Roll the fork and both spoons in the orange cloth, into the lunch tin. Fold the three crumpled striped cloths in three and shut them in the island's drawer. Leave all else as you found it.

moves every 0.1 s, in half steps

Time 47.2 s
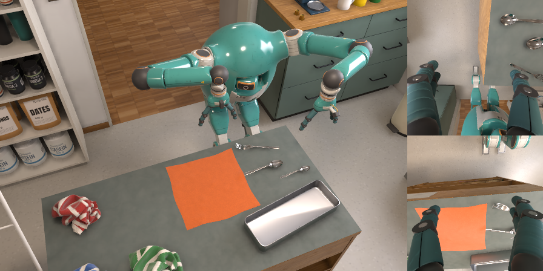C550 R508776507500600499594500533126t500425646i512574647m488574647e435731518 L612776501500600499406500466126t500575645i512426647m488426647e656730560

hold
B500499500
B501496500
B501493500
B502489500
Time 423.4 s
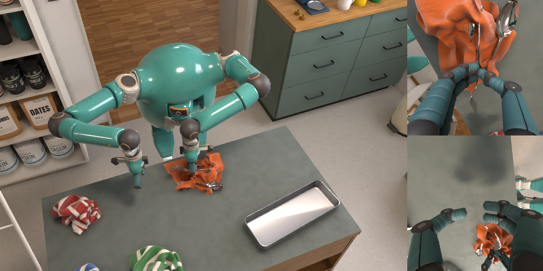C550 R433787438500600500493500600026t500478630i512521631m488521630e365742467 L482795457500600501506501400000t500512645i512499646m488500645e543723497

R489498496500498500500 L494500499
R489500496 L494498499
R489500496 L494498499
R489498496 L494498499
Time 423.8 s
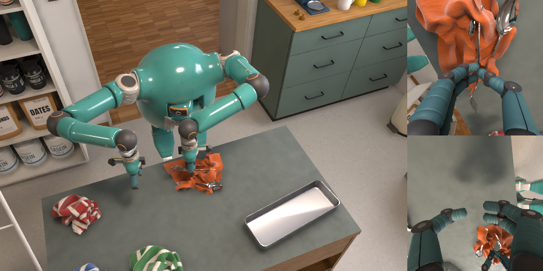C550 R431787437500600500492500600026t500478630i512521631m488521630e364742468 L480795457500600501506501400000t500512645i512499646m488500645e542723497

R489498496 L494498499
R489500496 L494498499
R491500498 L491500498
R491498498 L491500498
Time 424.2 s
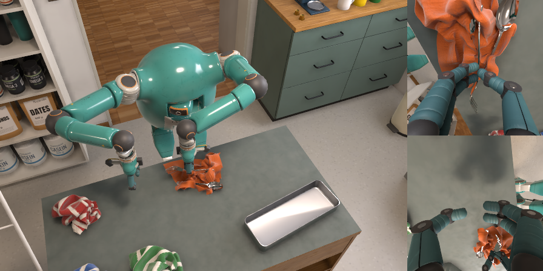C550 R429787437500600500492500600026t500478630i512521631m488521630e363742469 L479795457500600501506501400000t500512645i512499646m488500645e541723497

R489498496 L492498500
R489498496 L492498500
R489498496 L491498498
R489498496 L493498497
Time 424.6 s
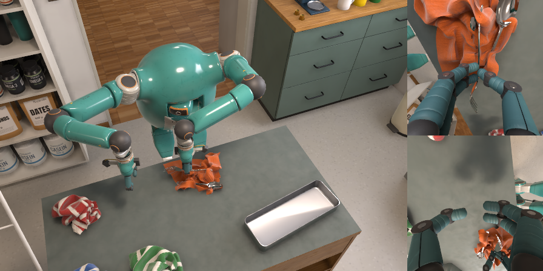C550 R426786436500600500492500600026t500478630i512521631m488521630e361742470 L477794456500600501506501400000t500512645i512499646m488500645e539723496

R489498496 L493498497
R489500496 L491500498
R489500496 L489500498
R489498496 L489498498
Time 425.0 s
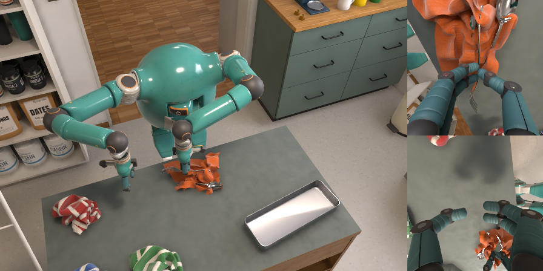C550 R424786435500600500492500600026t500478630i512521631m488521630e360741471 L475794456500600501506501400000t500512645i512499646m488500645e537723496

R489498498 L489498498
R489500498 L489500498
R491500496 L489500498
R491498496 L487498496
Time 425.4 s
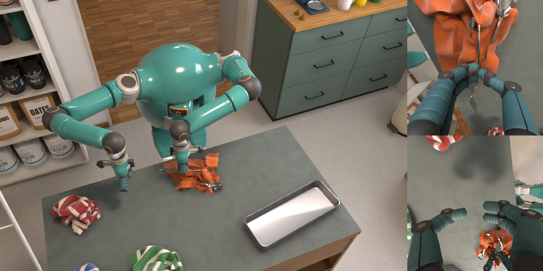C550 R422786434500600500492500600026t500478630i512521631m488521630e359741472 L473794455500600501506501400000t500512645i512499646m488500645e535724495

R491498498 L487498496
R491498498 L489498498
R491498498 L489500498
R491498498 L489500498
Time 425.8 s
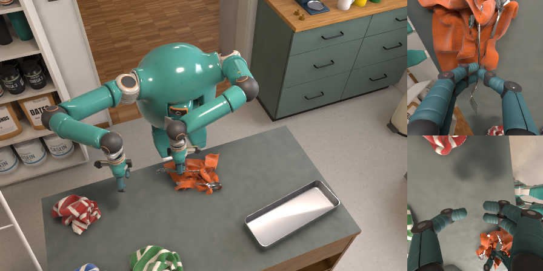C550 R420785433500600500492500600026t500478630i512521631m488521630e358741473 L470794455500600501506501400000t500512645i512499646m488500645e533724495

R491500498 L489498498
R493500497 L489498496
R493498497 L489498496
R493498497 L487500498
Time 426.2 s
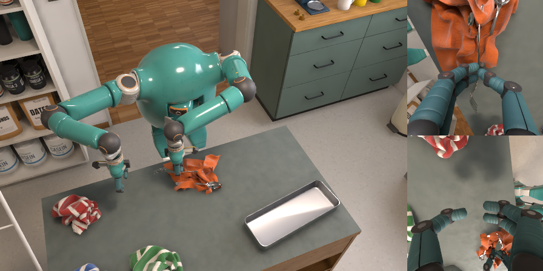C550 R418785433500600500492500600026t500478630i512521631m488521630e357741474 L468794454500600501506501400000t500512645i512499646m488500645e530724494

R493500497 L487498498
R491500498 L489498498t500470481i500526483
R491498498 L489500498
R493498497 L489500498
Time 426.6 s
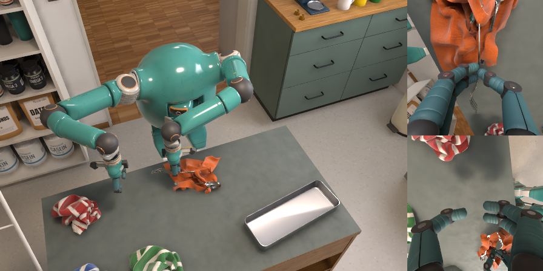C550 R417785432500600500492500600026t500478630i512521631m488521630e357740475 L465794454500600501506501400000t500512645i512499646m488500645e528725494

R493500497 L489498498
L491498498
hold
hold
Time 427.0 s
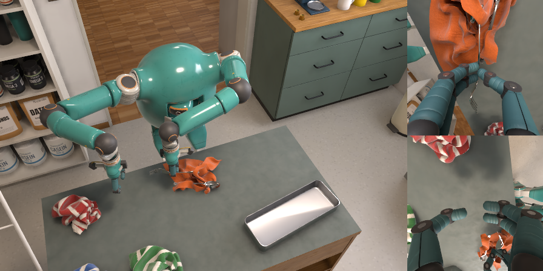C550 R416785432500600500492500600026t500478630i512521631m488521630e356740475 L464794453500600501506501400000t500512645i512499646m488500645e526725494

hold
hold
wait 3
R498500500
R496498499 L494500499
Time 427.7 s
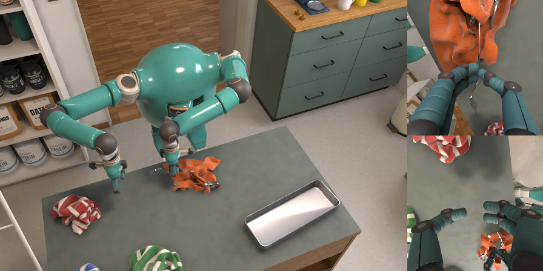C550 R416785432500600500492500600026t500478630i512521631m488521630e356740475 L464794453500600501506501400000t500512645i512499646m488500645e526725494

R491498498 L489500498
R489498496 L487500496
R489498496 L489500496
R491498496 L489502498
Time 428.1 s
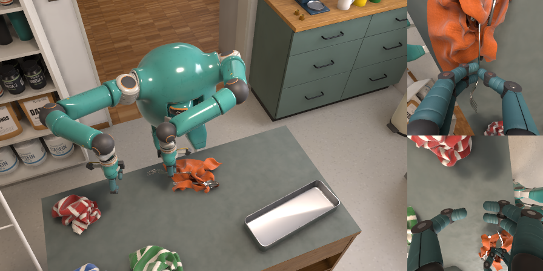C550 R414784431500600500492500600026t500478630i512521631m488521630e355740476 L461794453500600501506501400000t500512645i512499646m488500645e524726493

R491498496 L489502498
R489498498 L489500498
R489498498 L489500496
R491498496 L489500496498500500500
